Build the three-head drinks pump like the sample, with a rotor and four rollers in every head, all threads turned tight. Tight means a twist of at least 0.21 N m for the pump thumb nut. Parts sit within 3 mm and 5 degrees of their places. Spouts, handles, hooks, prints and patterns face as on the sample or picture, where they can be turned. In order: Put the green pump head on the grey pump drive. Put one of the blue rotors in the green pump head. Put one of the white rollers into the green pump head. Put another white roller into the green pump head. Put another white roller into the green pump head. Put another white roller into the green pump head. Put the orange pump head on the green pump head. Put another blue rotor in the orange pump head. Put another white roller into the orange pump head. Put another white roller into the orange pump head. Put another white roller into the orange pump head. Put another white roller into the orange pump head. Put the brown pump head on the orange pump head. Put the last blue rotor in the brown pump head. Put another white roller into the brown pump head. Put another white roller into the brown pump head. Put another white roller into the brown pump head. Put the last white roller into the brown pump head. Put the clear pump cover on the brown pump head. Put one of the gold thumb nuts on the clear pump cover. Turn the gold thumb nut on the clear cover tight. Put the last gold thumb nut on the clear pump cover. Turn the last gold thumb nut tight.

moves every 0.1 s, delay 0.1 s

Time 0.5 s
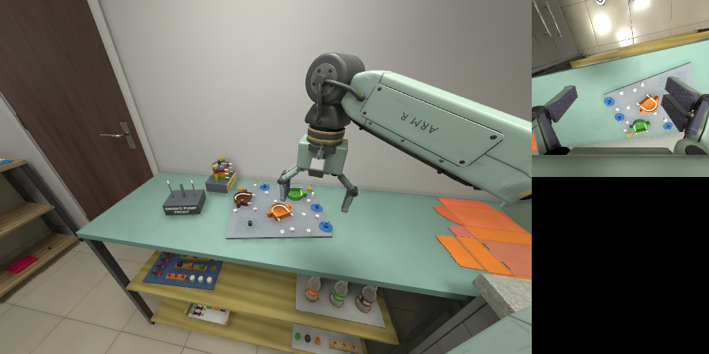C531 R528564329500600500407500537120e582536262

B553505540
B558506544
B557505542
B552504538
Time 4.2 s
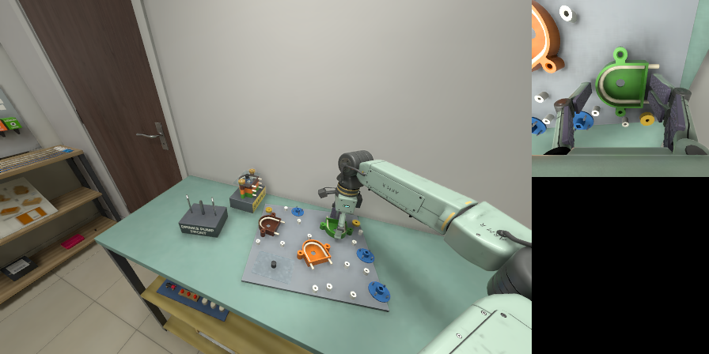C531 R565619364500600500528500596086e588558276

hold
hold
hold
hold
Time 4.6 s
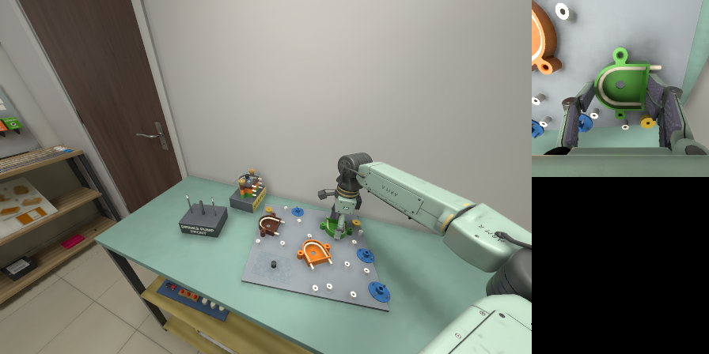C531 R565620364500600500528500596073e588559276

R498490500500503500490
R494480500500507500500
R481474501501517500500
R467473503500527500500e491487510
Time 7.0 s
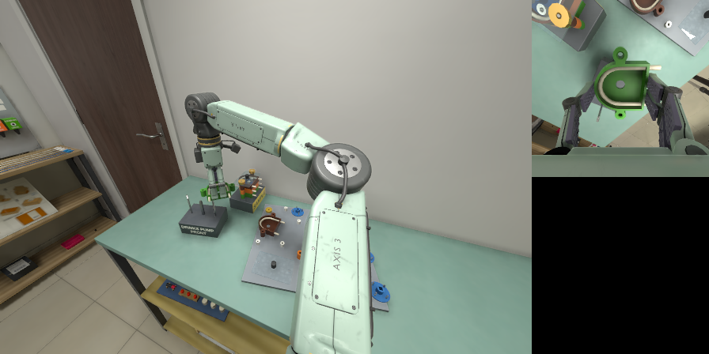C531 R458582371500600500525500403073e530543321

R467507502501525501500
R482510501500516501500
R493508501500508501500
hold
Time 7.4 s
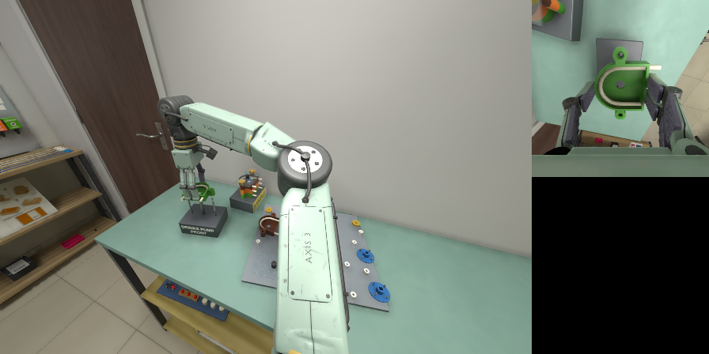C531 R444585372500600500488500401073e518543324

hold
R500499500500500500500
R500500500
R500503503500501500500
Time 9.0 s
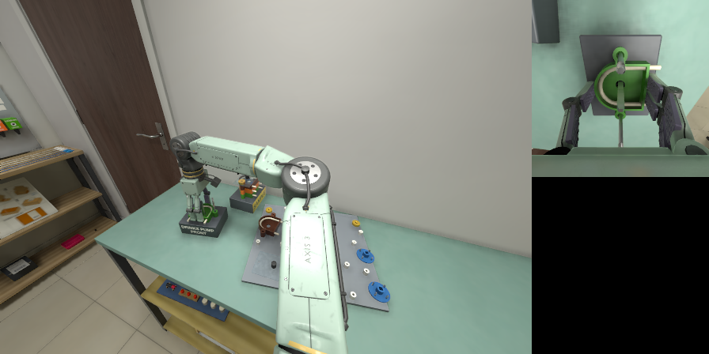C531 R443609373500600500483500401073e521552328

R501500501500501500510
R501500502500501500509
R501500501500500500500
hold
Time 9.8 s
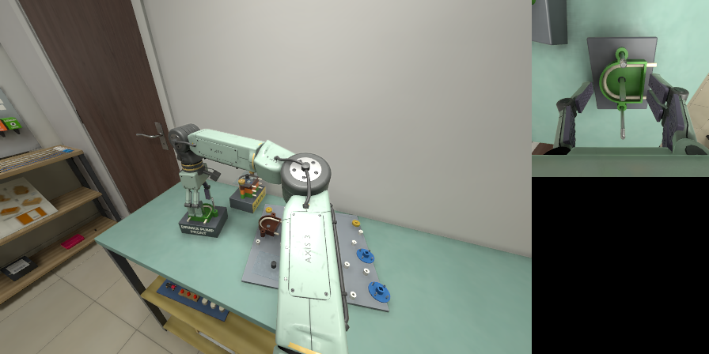C531 R444601374500600500483500401082e521550327

R513461502500503500460
R529468504500505500460
R544478507500507500460
R552487508500508500460
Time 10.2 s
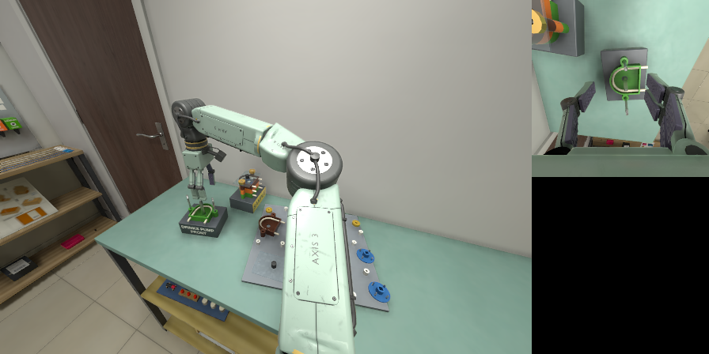C531 R452585375500600500477500403072e523542323

R556494509500508500464e537499488
R556499509499508500500e535503489
R557503509499508499500e533503488
R555505509500507499500
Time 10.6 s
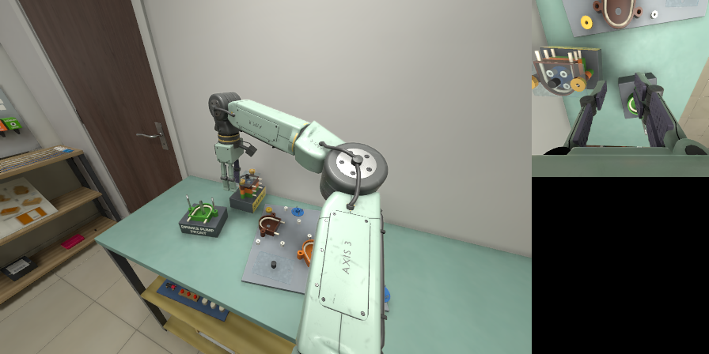C531 R476583379499600500466500406037e538541318

R555508508500507500500
R555511509500508500500
R554515509500508499500
R553518508500508499500
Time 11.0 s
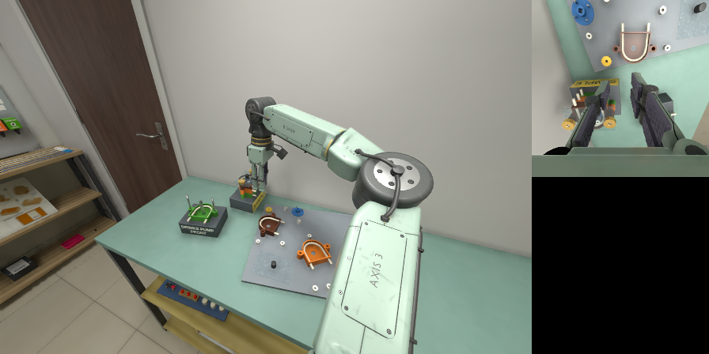C531 R500587383500600500455500411032e551543311

R551521508500508500500
R549525508500508500500
R545531507500507500500
R541537507500507500500
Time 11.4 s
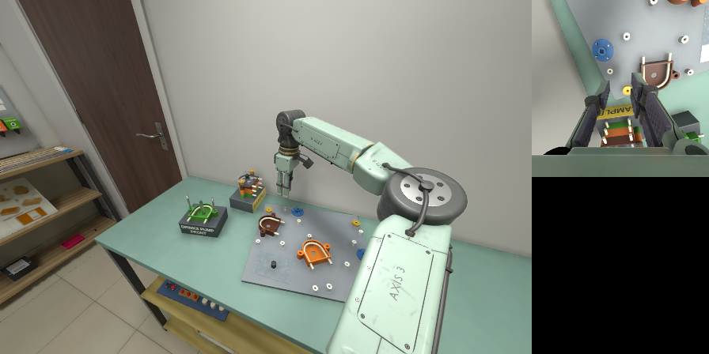C531 R522597386500600500445500417032e562547307

R531540505500507499500
R518538503500506499500
R507526501501504500500
R502512500
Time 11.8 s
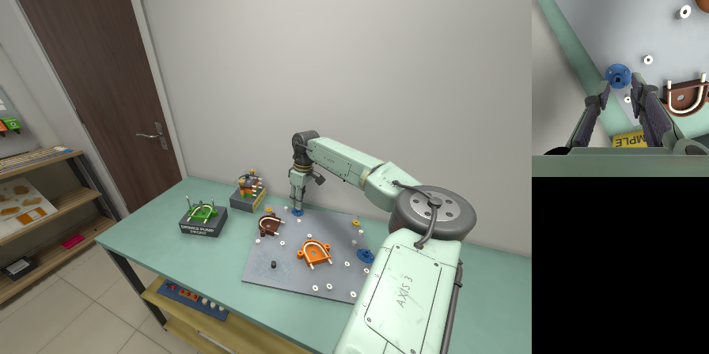C531 R533613388500600500437500422032e568555305

hold
hold
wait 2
R499505501499501500500e499505503
R498511501499502500500e500508503
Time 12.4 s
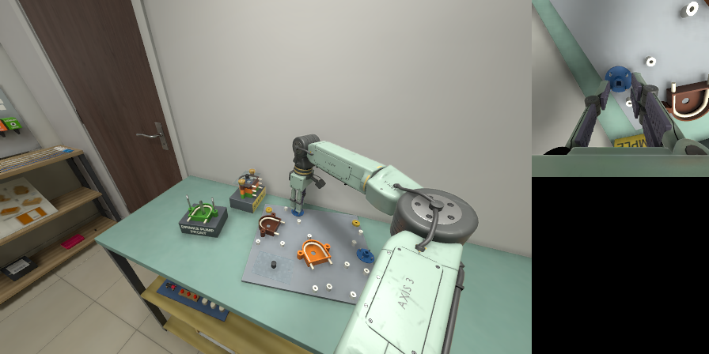C531 R534615388500600500437500423032e569556304

R499513501e501508502
R499511500500500499486
R500507500
R500504500
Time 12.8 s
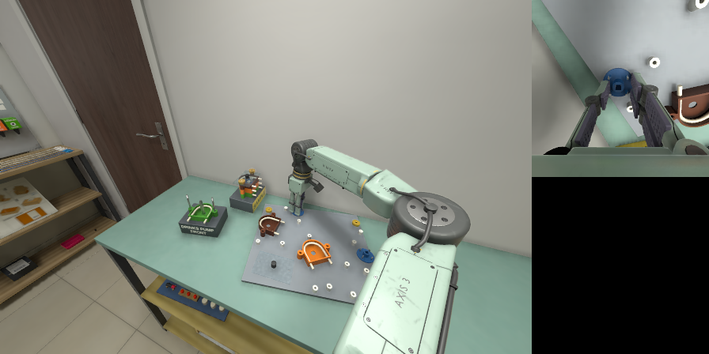C531 R533620388500600500436500424029e569559305

hold
hold
hold
R500501500500500501492
hold
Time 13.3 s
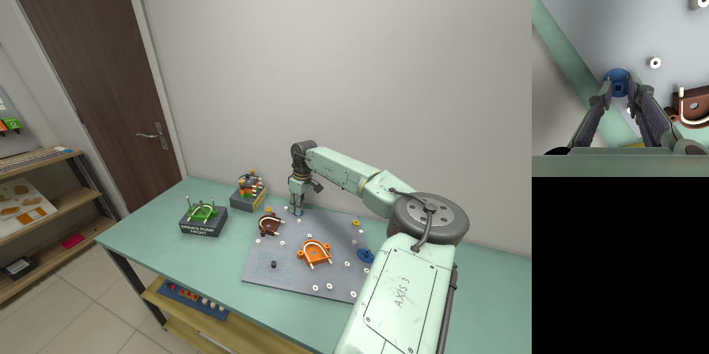C531 R533620388501600500436500424023e569559305

hold
R499483500500499500500
R496464499500497500500
R489453498500494500500
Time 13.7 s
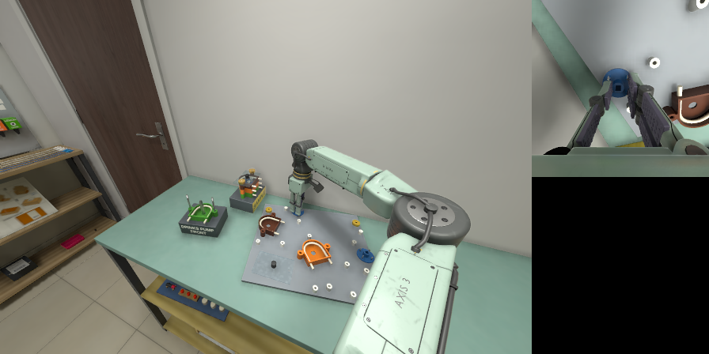C531 R533617388500600500436500423023e569558305

R480453496500493500500
R470457495500493500500
R463462494500493500500
R457468493500492500500
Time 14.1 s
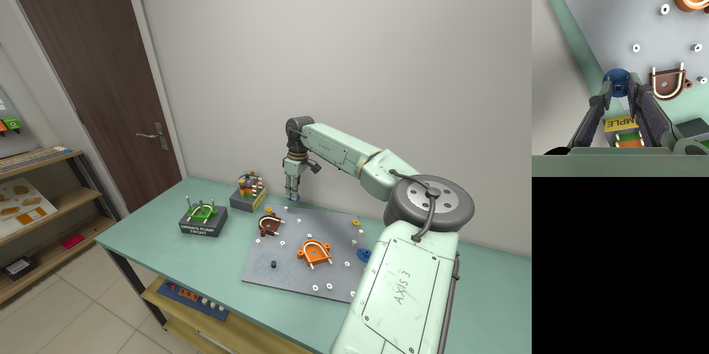C531 R525598387500600500443500418023e564549306

R454474492500492500500
R451480491500493500500
R449483491500493500500
R449486491500492500500
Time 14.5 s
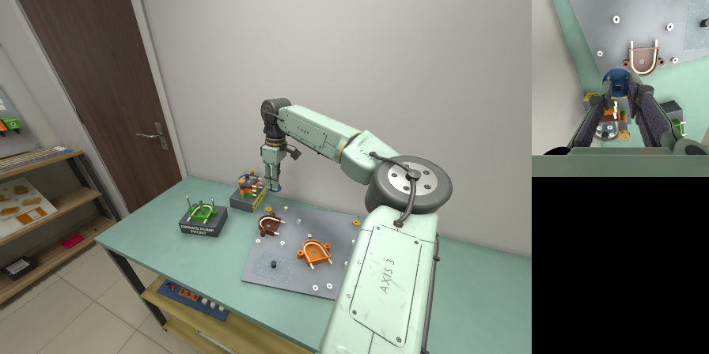C531 R506586383500600500453500412023e555543309

R448489491500492500500
R447492491500493500500e472499515
R446495491500493501500e471500515
R447498491500493501500e469500514
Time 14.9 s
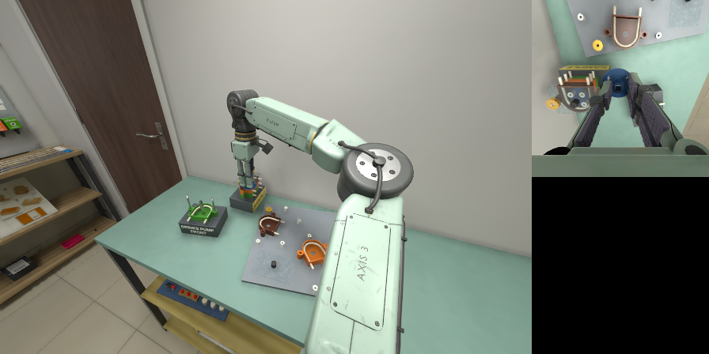C531 R483581379501600500463501407023e543540315

R448499491500492500500
R448503491500492500500
R449506492500493501500
R453511493500494501500
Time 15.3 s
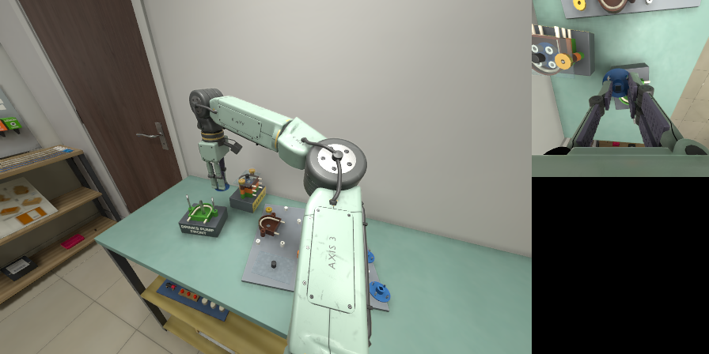C531 R460581375501600500474500403023e529540320

R461516493500494500500
R476519496500496500500
R490518498
R498512500500499501500
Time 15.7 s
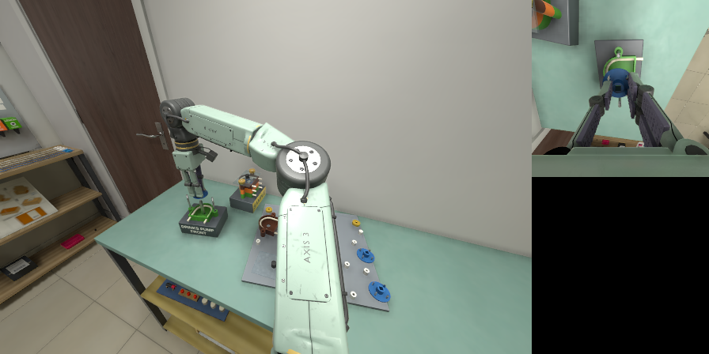C531 R444587372501600500482500402023e518543324

hold
hold
hold
R501503500
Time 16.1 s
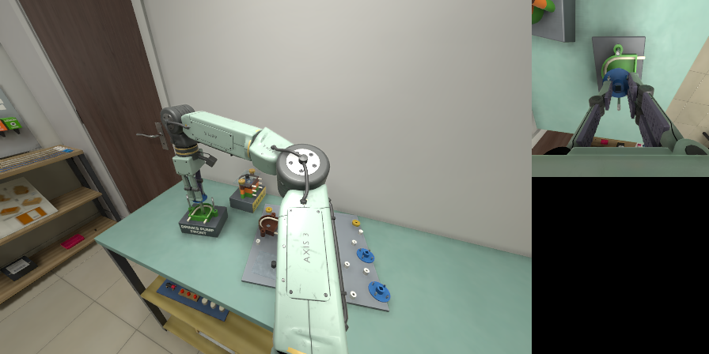C531 R443590372500600500483500401023e518544325

R501507499
R501509499
R501511500
R500514500
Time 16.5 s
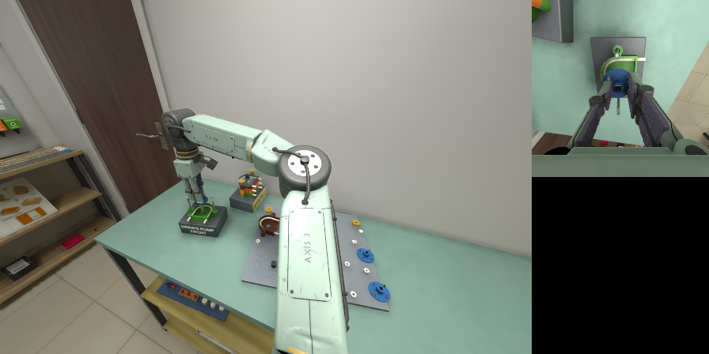C531 R443593372500600500483500401023e519545325

R500519500
R501523500
R501524499
R501519499
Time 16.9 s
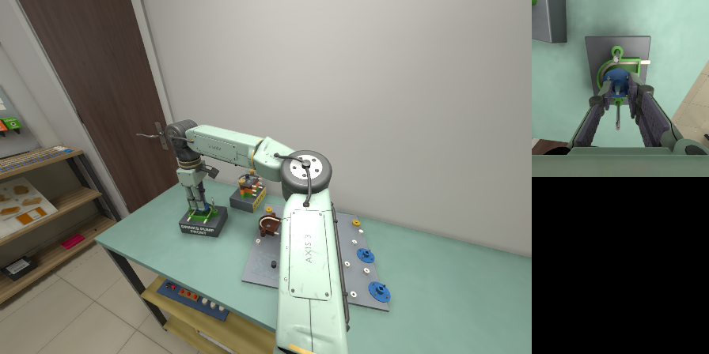C531 R443601372500600500483500401023e521548326

R501512499
R501509499
R501508499
R501506499
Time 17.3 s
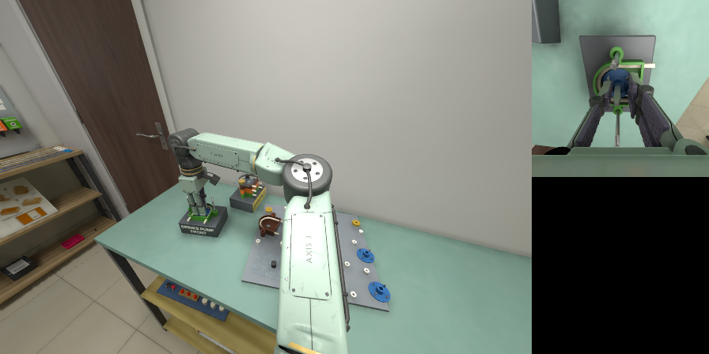C531 R443607372500600500483500401023e522550327

hold
hold
hold
R501501499500500499510
R501501499500500499505
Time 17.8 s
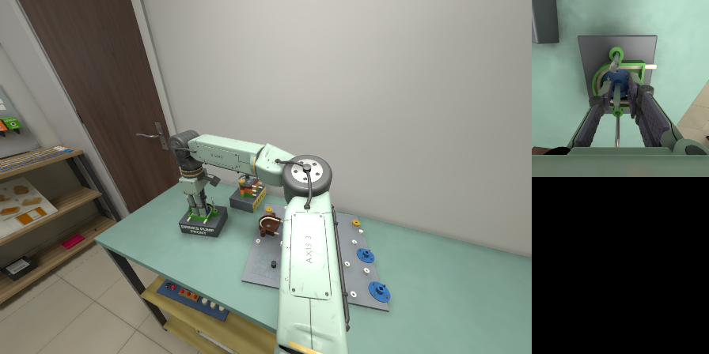C531 R443607372500600500483500401023e522551327

hold
hold
R500490500
R500473500
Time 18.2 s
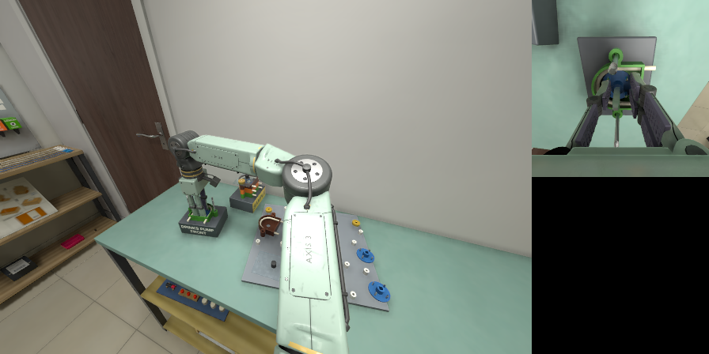C531 R444607372501600500483500401028e522551327

R500459500
R501453500500499500500
R504460498500498500492
R510474496
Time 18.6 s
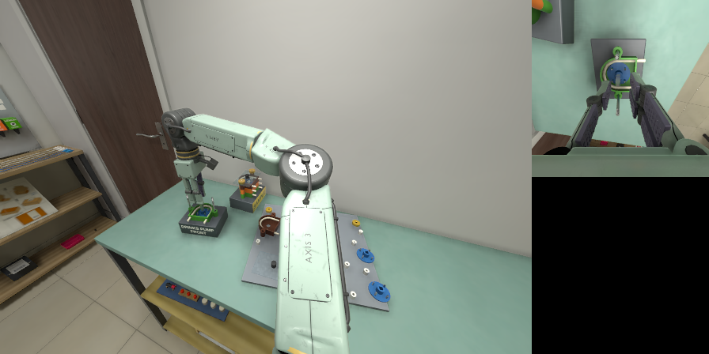C531 R444590372500600500484500401028e519544324

R521487491500498500500e520495494
R534497486500497500500
R543506482500496500500
R546513480499495500500
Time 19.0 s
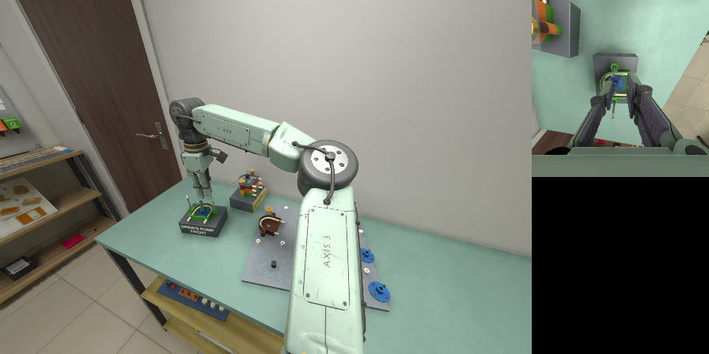C531 R455585367500600501488501401020e528541321

R545520480499495500500
R544524481499496500500
R542526482499496500500e543514483
R541528483499495500500e540517482
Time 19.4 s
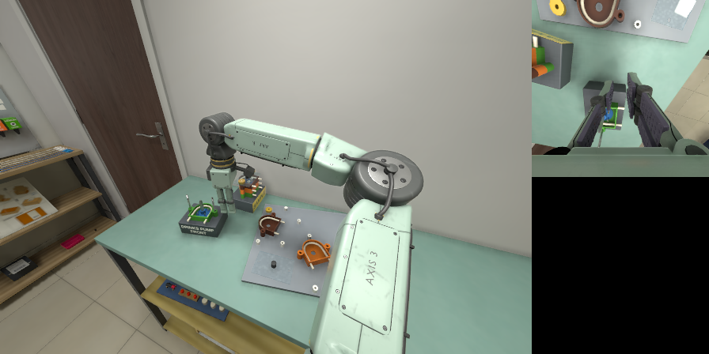C531 R474594359500600501494501400020e549543313

R540531484499495500500e538518481
R537533484499496499500e534518481
R529532487500496499500
R520529491500497500500
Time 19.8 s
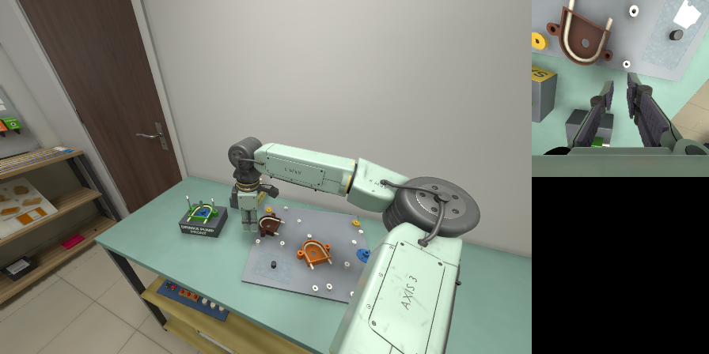C531 R490608352500600500501500400020e566551305

R511521495499498500500
hold
hold
hold
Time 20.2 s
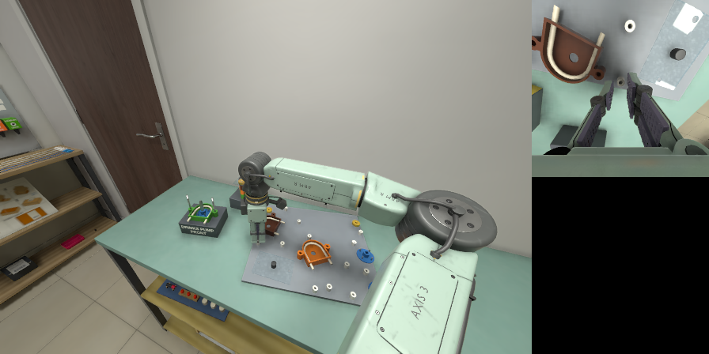C531 R495615350500600500504500400020e571555302

R500500500
R500501500
R500507500
R500513500
R500513500
